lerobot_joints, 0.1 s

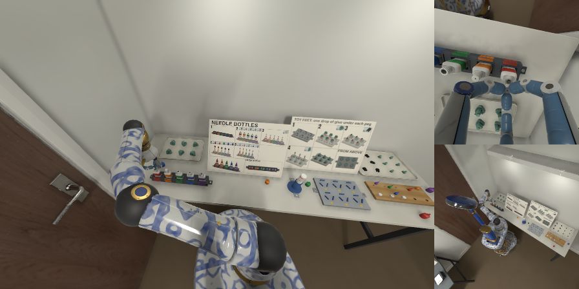R joints -73 69 -74 70 64 85 -45, 502 364 886, -1 0 -100, 61 79 -1, 8, tips 0 -11 133, 12 6 133, -11 6 133. Torso joints 483. Base. Camera 18 135 1508, 67 -14 -73, -20 -98 0
{"j1.pos": -72.6, "j2.pos": 68.6, "j3.pos": -74.4, "j4.pos": 69.9, "j5.pos": 64.4, "j6.pos": 84.6, "j7.pos": -45.2, "grip.pos": 6, "thumb_x.pos": 0.0, "thumb_y.pos": -11.0, "thumb_z.pos": 132.8, "index_x.pos": 11.5, "index_y.pos": 6.1, "index_z.pos": 132.6, "middle_x.pos": -10.9, "middle_y.pos": 6.5, "middle_z.pos": 132.6, "t1.pos": 483.1, "forward.pos": 0.0, "left.pos": 0.0, "turn_left.pos": 0.0}

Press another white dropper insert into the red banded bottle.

{"j1.pos": -72.4, "j2.pos": 69.4, "j3.pos": -73.6, "j4.pos": 69.6, "j5.pos": 64.9, "j6.pos": 83.6, "j7.pos": -44.9, "grip.pos": 0, "thumb_x.pos": 0.0, "thumb_y.pos": -5.8, "thumb_z.pos": 129.5, "index_x.pos": 2.2, "index_y.pos": 1.5, "index_z.pos": 125.6, "middle_x.pos": -1.2, "middle_y.pos": 2.3, "middle_z.pos": 125.7, "t1.pos": 483.1, "forward.pos": 0.1, "left.pos": 0.1, "turn_left.pos": 0.0}
